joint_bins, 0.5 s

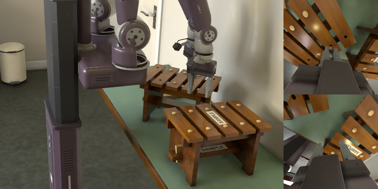R joints 7 -8 59 106 1 22 -54, 320 -220 253, 0 1 -100, 72 -70 0, 56. L joints -39 27 29 92 0 32 39, 371 -60 250, 0 -1 -100, 1 -100 1, 14. Torso joints 839. Base. Camera -352 -1385 842, 33 85 -42, 94 -34 5

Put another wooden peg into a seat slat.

128 128 128 128 128 128 128 153 127 133 130 126 128 123 128 0 128 128 128 128
